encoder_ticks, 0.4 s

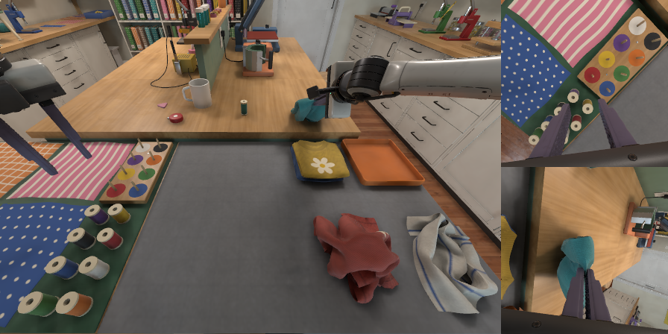R joints 111 36 -120 86 -126 43 -16, 733 -224 972, 82 1 -58, 58 1 82, 5. L joints 105 67 -81 101 100 -110 -93, 423 368 1000, 0 0 -100, 77 -64 0, 49. Torso joints 287. Base. Head 0 46. Camera 151 0 1258, 70 0 -72, 0 -100 0
3308,2462,684,3032,611,2536,1861,5,3238,2806,1124,3195,3188,791,987,49,287,0,0,2048,2047,2568

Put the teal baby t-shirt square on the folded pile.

3301,2503,667,3131,523,2564,1950,0,3238,2807,1124,3195,3188,792,987,49,288,0,0,2048,2047,2570
